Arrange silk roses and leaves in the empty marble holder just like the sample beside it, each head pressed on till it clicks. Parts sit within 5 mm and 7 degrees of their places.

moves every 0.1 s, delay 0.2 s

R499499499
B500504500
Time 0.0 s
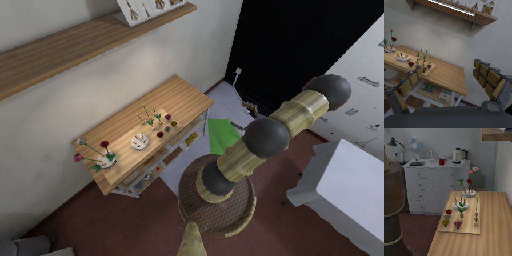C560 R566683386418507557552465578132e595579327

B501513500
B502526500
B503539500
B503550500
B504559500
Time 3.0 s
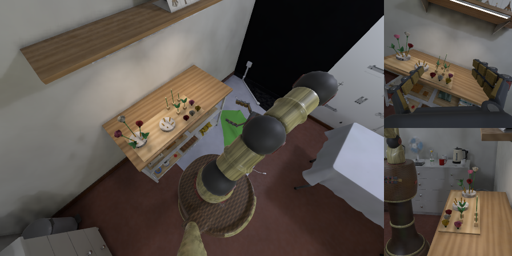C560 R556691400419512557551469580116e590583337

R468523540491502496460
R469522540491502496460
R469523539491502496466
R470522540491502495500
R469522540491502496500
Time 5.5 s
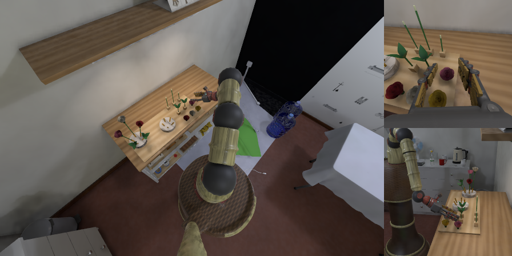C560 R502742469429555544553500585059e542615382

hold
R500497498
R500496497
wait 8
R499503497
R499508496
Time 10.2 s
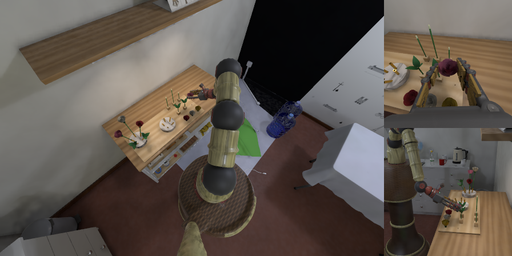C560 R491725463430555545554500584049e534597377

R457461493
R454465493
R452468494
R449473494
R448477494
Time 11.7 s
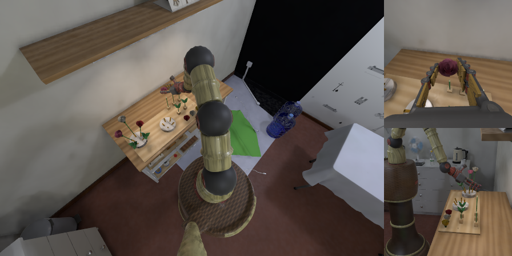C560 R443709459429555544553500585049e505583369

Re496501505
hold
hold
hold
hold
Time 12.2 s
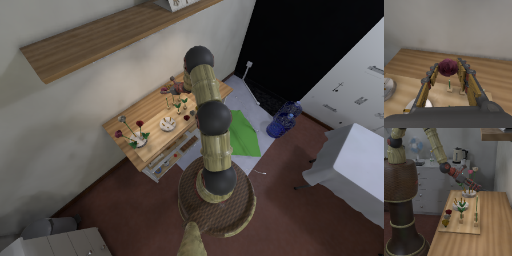C560 R443709459429555544553500585049e505583369

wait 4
R500501499
R500504499
R501509499
R501513498501501500500
R501515498
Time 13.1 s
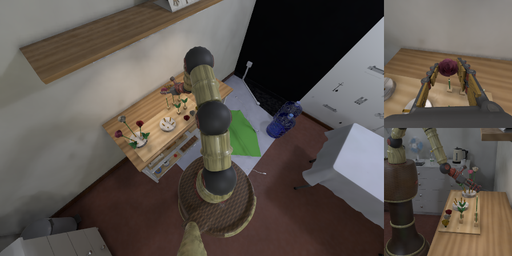C560 R443711459429555544553500585049e504585370

R500514498
R500510499500500500500
R500508498
R500506498
R500504498
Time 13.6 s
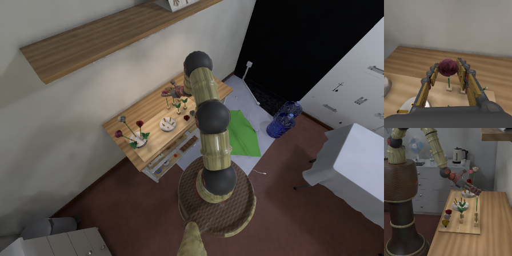C560 R443718459429555545553500585049e504591372

R500503498
R500501498
R500500498
hold
hold
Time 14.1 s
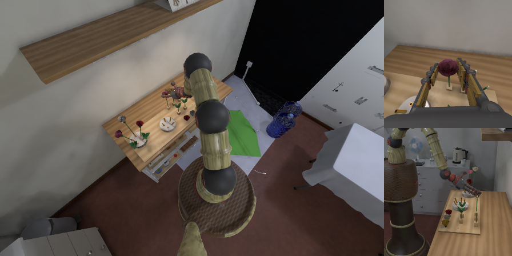C560 R443720459429555545553500585049e504592373

hold
R500500499
R500501499
R500503498
R500503498
R500504498
R500503499
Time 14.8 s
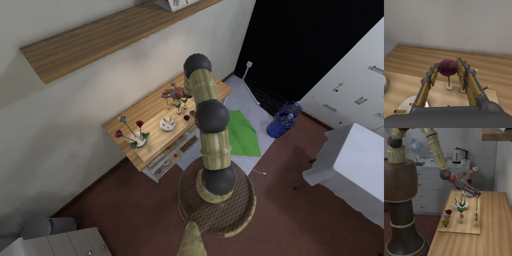C560 R443722459429555544553500585049e504594374

R501504498
R500505498
R500505497
R500505497
hold
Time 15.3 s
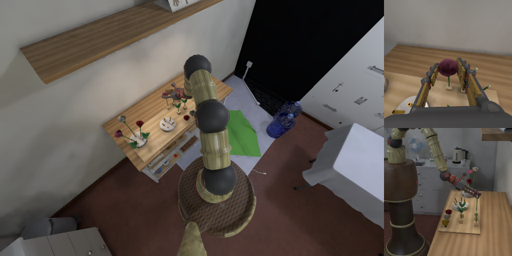C560 R443722460429554545553500585049e503595375

hold
R500497497
R500487497
R500469497
R500453496
R498449486501499499500
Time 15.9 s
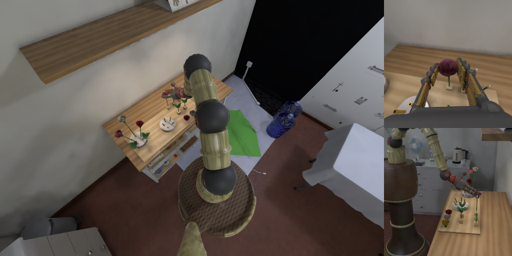C560 R443718458430555545554501584049e504591372

R494454475502499498500
R488462463503500497500
R485468455504500496500
R483473448504499496500
R483475446504499496500
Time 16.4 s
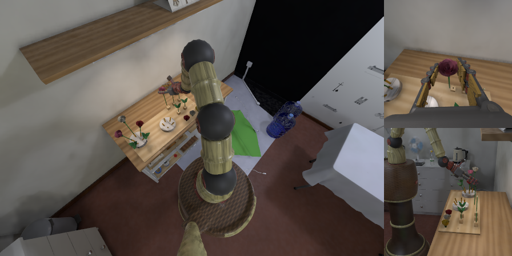C560 R439696444432556548554494584049e502570358

R483478445504499496500
R483480444504499496500
R483485443504499496500
R483490443504500496500
R485499445504500496500
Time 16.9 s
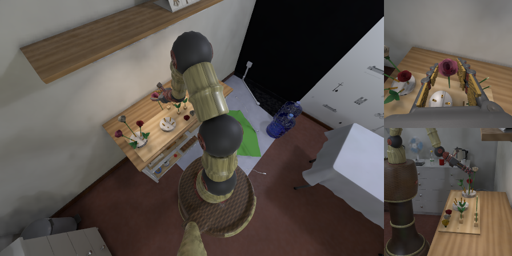C560 R431688420436557551553484584049e497556338

R487507449504499496500
R491516461
R496521474501499499500
R500520488
R502515496500500500500
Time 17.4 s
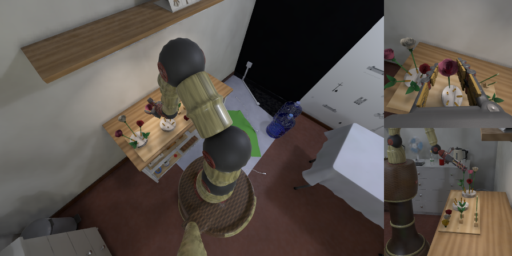C560 R426692399439558554551477583049e491556329

R503508500
R503503500
R502500500
hold
hold
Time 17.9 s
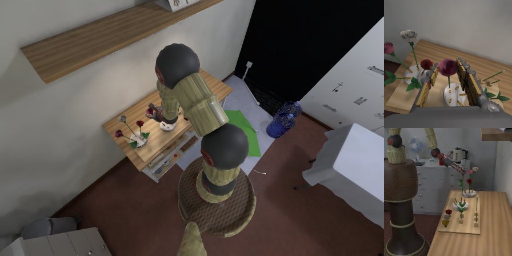C560 R426698398439558554551477583049e489559330

hold
hold
R502499500
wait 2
R501498500
hold
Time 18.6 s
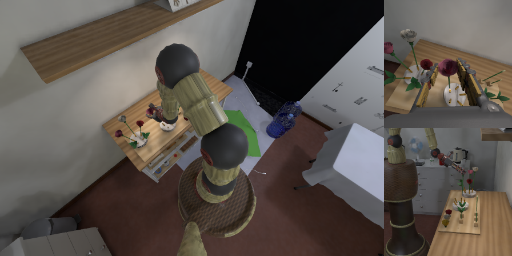C560 R426698398439558554551477583049e489559330

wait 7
R502499499
R503501499
R504503500
R504504500
R504504500
R504504499
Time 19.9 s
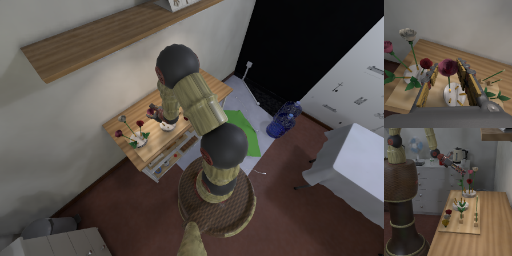C560 R427699398439558554551477583049e489560331

R504504499
R504504500
R503504500
R502504501
R502505500
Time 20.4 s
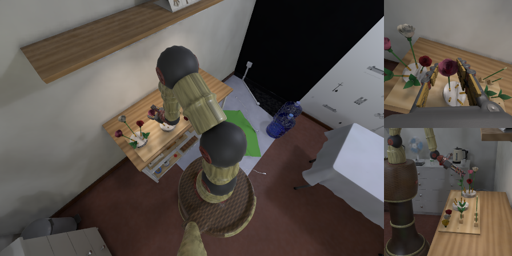C560 R428702398439558554551477583049e489562333

R502505501
R503504500
R502504501
R502504500
R502505500
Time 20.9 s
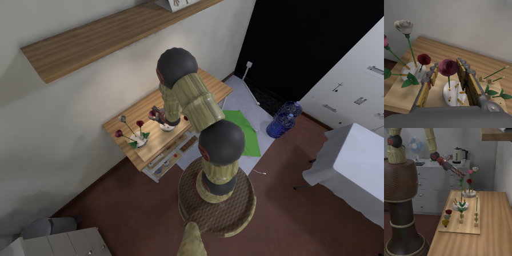C560 R429705399439558554551477583049e488565335

R502505500
R502505500501500499500
R501504500
R501504499
R500504500500500499500
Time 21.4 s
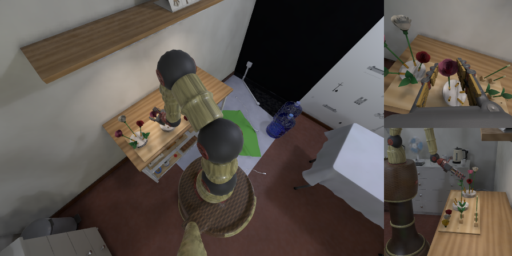C560 R429708399439558554551476583049e487567337

R501504500
R501504500500500498500
R501505499
R501505499
R501505499501501499500
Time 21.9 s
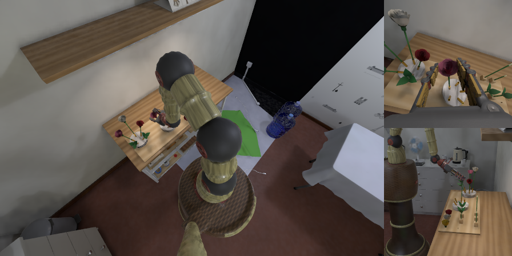C560 R429711399440559554550475583049e486569338

R501505500
R501505500500500498500
R502504500500500499500
R502504500
R502503500
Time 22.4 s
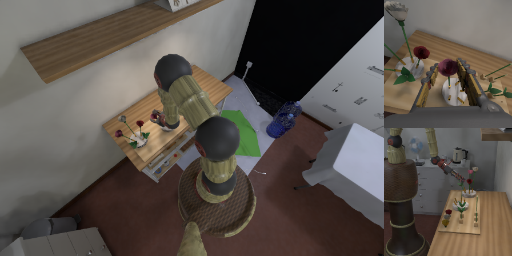C560 R429714400442560555550474582049e485571339

hold
R501498499
hold
hold
hold
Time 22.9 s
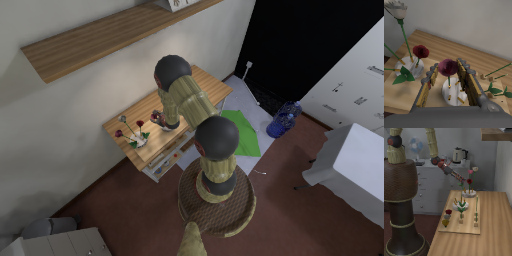C560 R429715400442560555551474582049e484572340

hold
hold
R502499499500500500515
hold
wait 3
R501498500
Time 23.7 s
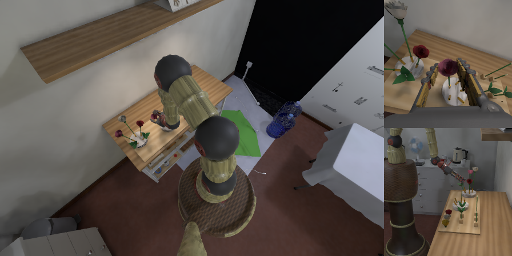C560 R429715400441559555551474582049e484572340

hold
hold
hold
hold
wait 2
R503496497
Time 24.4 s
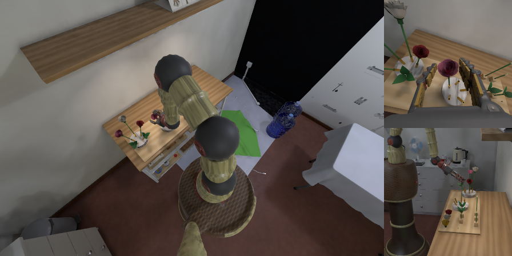C560 R429715400442560555551474582064e485572340

R508491492
R515485487500500500495
R523478481
R532479482500501501500
R540487490499502502500
R547501503497504504500
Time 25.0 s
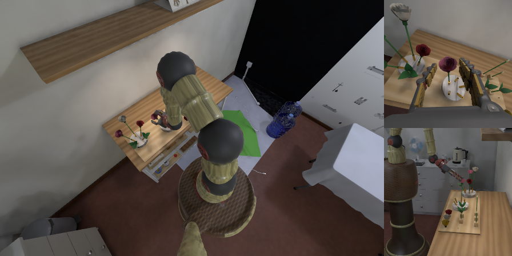C560 R438708393442560555551474582063e491565334

R551513515496506505500
R551521522496507505500
R550525525496508506500
R547527525496508506500
R545529526497508506500
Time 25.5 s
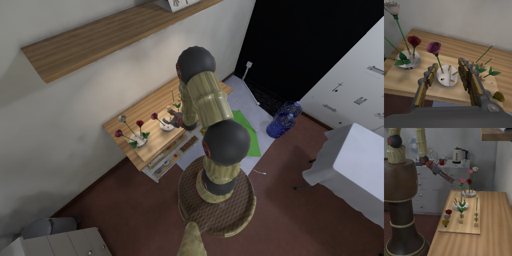C560 R459713398442559557559482579059e505571346

R543530527497508505500
R542532527496509505500
R538533528496508505500
R534535526497508505500
R528534524498507504500
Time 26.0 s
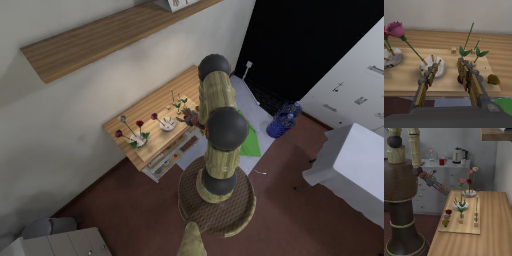C560 R480729412444557561571494571059e521588360

R519530518498505502500
R509524513
R501517507
R498511503
R498506501
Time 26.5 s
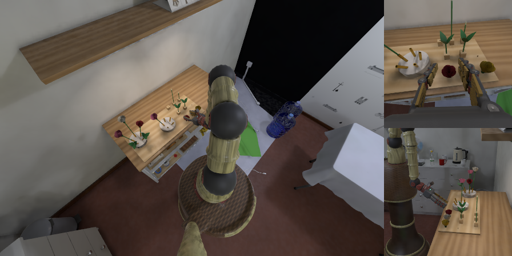C560 R490745422445556563576501565059e527603367

R499503500
hold
hold
hold
hold
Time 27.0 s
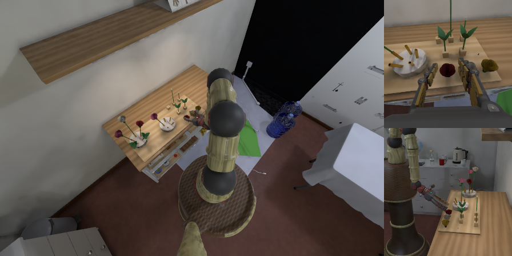C560 R489748423446556563576500565059e527605368

R499498498
hold
R499498497
hold
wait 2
R500498499
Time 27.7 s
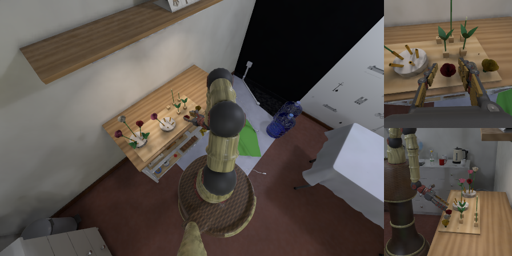C560 R489748423446556563576500565059e527605368

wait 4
R499502500
R497506501
R496512502
R495514504
R495516503
R495515504
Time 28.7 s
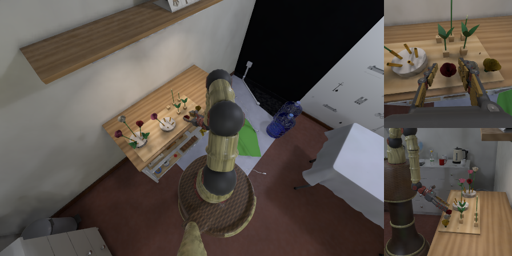C560 R488752424446556563576500565059e525610370

R496514502
R497510503
R498506501
R499503501
hold
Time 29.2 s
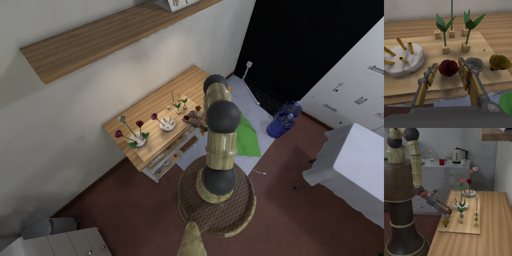C560 R486759426446556563576500565059e524616371

hold
hold
R500498498500500500483
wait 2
R500498499
hold
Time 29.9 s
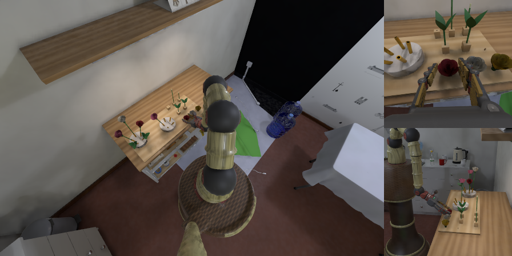C560 R486760426446556563576500565059e524617372

hold
hold
hold
hold
hold
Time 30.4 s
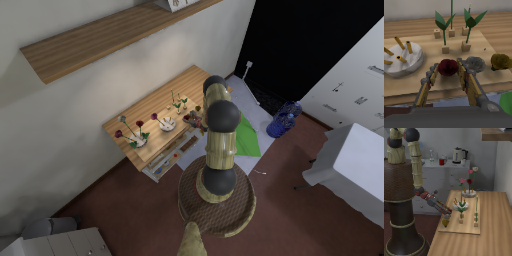C560 R486760426446556563576500565049e524617372

R500490499
R500481499
R499467503
R496458507
R493452518
R489453527
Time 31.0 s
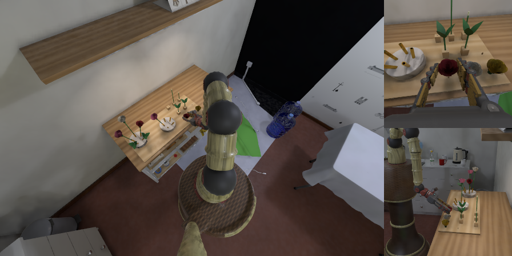C560 R485749428446556563576500565049e523607369

R487456536
R486459538
R487460540
R487461540
R487462541
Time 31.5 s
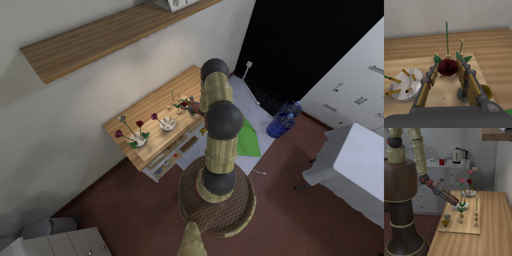C560 R479729445446556563576500565049e519591366

R486464543
R485469545
R485475547
R485484546
R485494543
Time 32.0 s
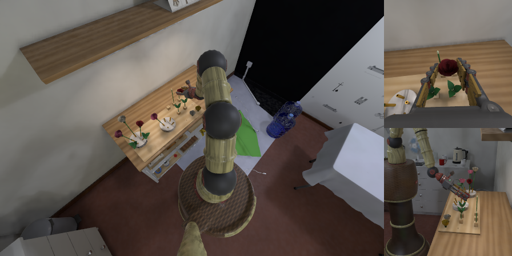C560 R472713470446556562576500565049e515586368

R488505533
R492512522
R496514510
R499511502
R500507498
